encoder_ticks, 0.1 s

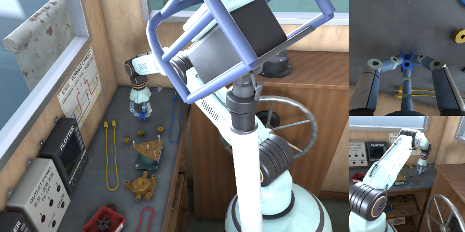R joints 17 51 61 4 60 -132, 601 -186 39, 0 1 -100, -39 92 1, 16, tips 0 -16 146, 14 8 146, -14 8 146. Torso joints 251. Base. Camera -201 651 1010, 45 -60 -66, -83 -56 -5
2240,2627,2740,2092,2729,551,16,0,-16,146,14,8,146,-14,8,146,251,0,0,2048

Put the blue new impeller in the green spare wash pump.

2242,2590,2733,2091,2774,552,1,0,-8,142,4,2,140,-3,2,141,251,0,0,2048
